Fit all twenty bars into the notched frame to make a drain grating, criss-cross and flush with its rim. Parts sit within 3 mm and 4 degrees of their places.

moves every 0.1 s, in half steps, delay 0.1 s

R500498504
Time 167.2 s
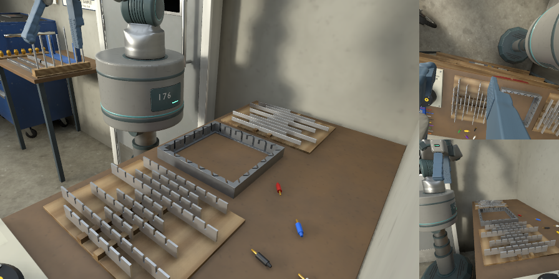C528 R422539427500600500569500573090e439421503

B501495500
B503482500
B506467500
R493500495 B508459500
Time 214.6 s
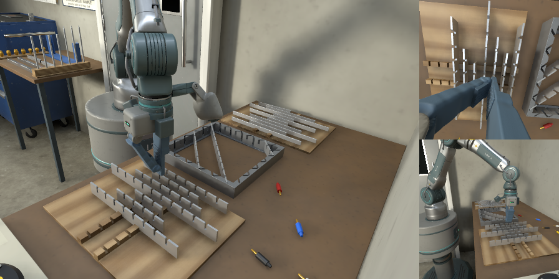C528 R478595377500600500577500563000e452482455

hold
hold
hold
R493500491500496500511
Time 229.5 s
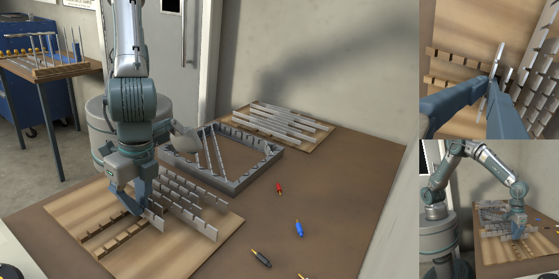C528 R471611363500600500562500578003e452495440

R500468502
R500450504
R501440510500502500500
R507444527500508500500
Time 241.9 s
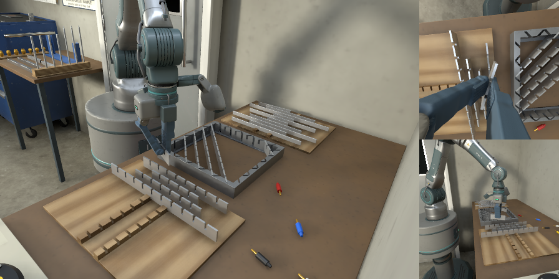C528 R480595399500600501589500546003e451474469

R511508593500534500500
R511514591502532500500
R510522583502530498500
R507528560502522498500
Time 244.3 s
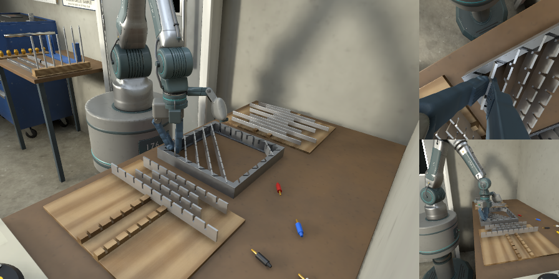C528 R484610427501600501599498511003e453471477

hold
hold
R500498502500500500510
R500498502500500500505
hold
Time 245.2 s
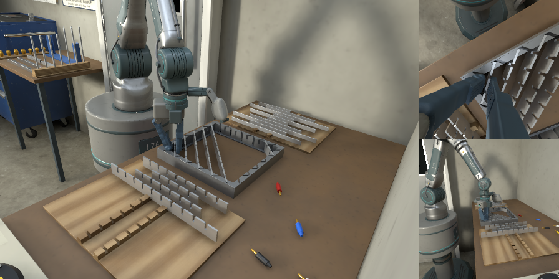C528 R484610427501600501599498511010e453471478

R500496502
R502490502
R502476500
R499464494500498500500
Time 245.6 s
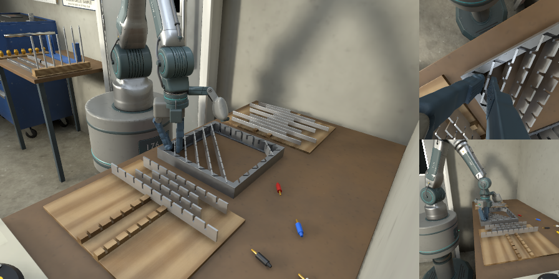C528 R484609427501600501599499511011e453471478

R497458476500488500500
R496462454500478500500
R496468432500472500500
R493476422500468500500
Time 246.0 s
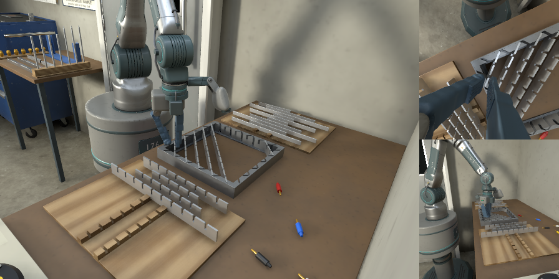C528 R484601420501600501598498522011e451470480

R492482418500464500500
R494484418498464502500
R494488418498464502500
R494494420498464500500
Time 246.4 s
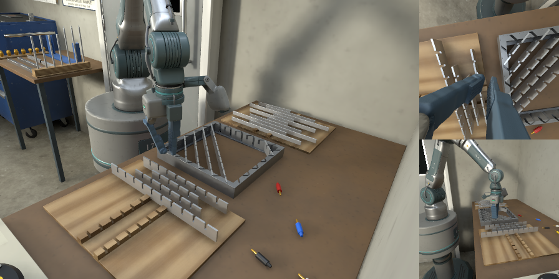C528 R482597402500600501588499547011e452474471

R492498418498466500500
R492500420498466500500
R495506422498466500500
R496514430498468500500
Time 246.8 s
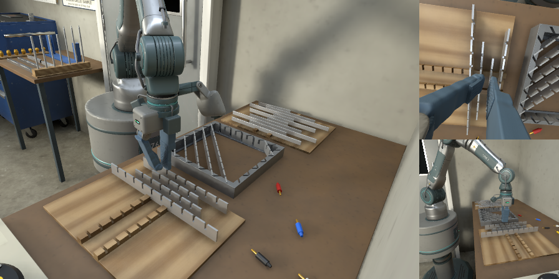C528 R481597384500600501573499568011e453480459

R496522448498478500500
R498526470498486500500
R499518488
hold
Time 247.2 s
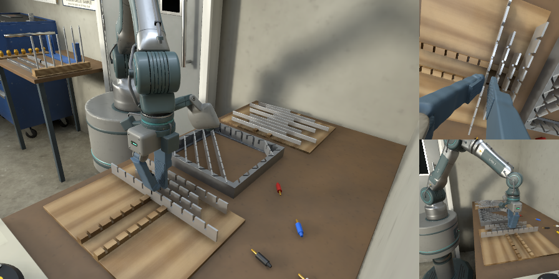C528 R480603374500600501562499579011e454487450

hold
hold
R500504504
R500512504
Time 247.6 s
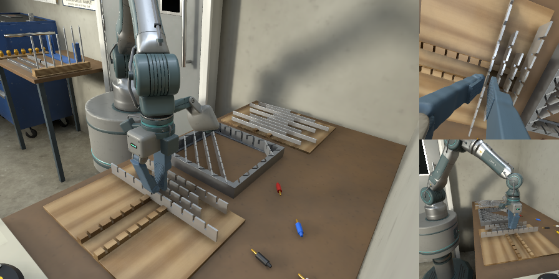C528 R480603374500600500562500579011e455487449

R500518504
R498522504
R498524504
R498524502
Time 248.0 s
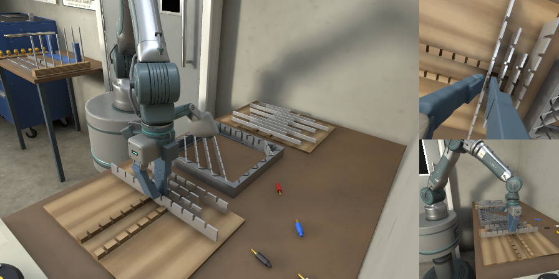C528 R480608374500600500562500579011e455488448

R498516500
R498508498
R498502498
hold
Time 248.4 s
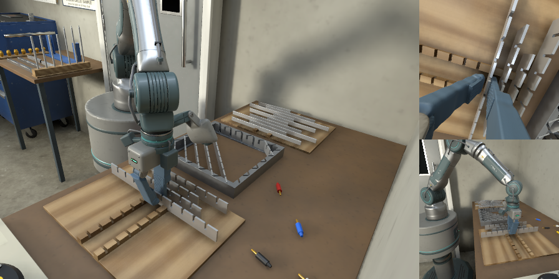C528 R480611373500600500562500579011e456490446

hold
hold
R500496504498500500489
hold
hold
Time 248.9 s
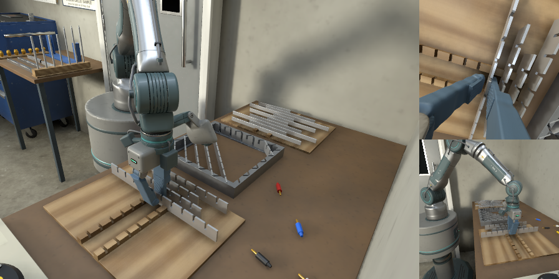C528 R479611373500600500562500578005e456490446

hold
R500486504
R500466504
R503446506500500500500
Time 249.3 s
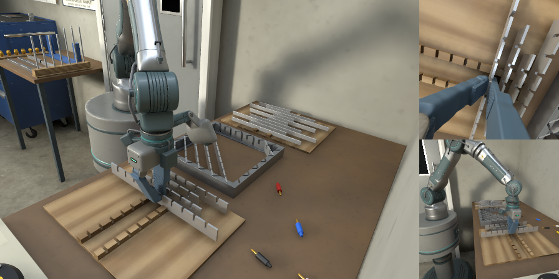C528 R479610373499600500562500578003e455490446

R505438509500504500500
R517442526500510500500
R538452552500518500500
R555464574500526500500
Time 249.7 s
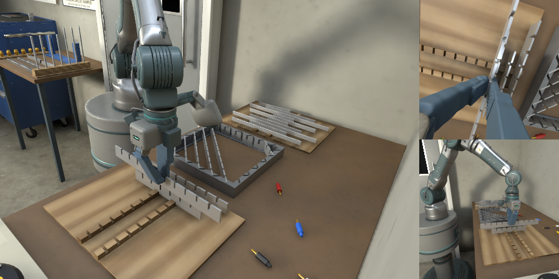C528 R484598379500600500568500573003e455483455

R563474585502532500500
R563482589502534498500
R565488591502534498500
R565494591502534498500
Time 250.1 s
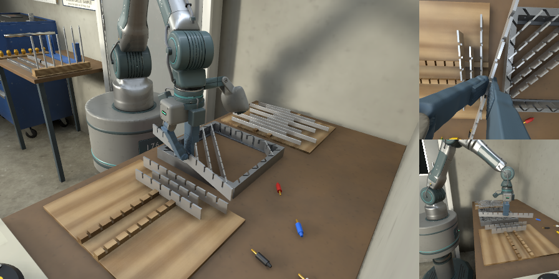C528 R497595397500600500584500554003e459477466

R567498591502534500500
R565502591502532500500
R565504591500532498500
R565512589500532498500
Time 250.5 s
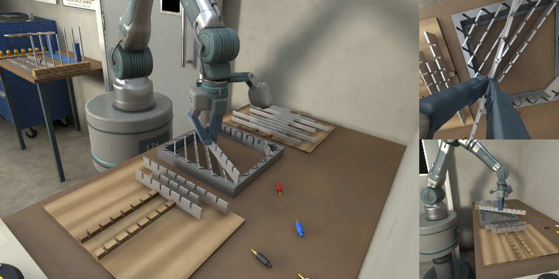C528 R510595414500600501594500534003e462475473

R563520585502532498500
R551528568502526498500
R532532545502516498500
R515526522502508498500
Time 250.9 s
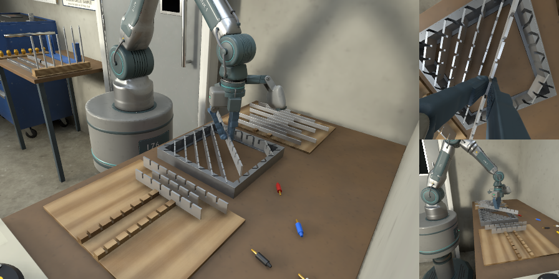C528 R522601430501600501599499513003e468475479

R505512507
hold
R498496500500500500500
R498496500
R498498498498500500500
